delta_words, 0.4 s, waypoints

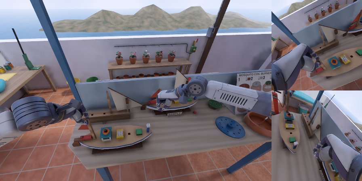R 135 443 407, -12 99 -4, -80 -7 59, 0, tips 13 41 123, 18 52 125, 6 44 68, -10 41 61, -22 40 55. L -223 411 307, 27 96 4, 14 0 -99, 0, tips 15 -36 124, 17 -57 126, 7 -44 64, -9 -41 58, -20 -38 57. Base. Camera 641, 0 61 79, 100 0 0

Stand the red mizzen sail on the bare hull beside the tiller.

R right 0 open 1t501503499i500497499m500500500r500500500l500500500 L right 1 down 1 away 1 tipaway 1 ccw 6 tipleft 1t502485495i502516494m500500500r500501500l500499500 B500500500
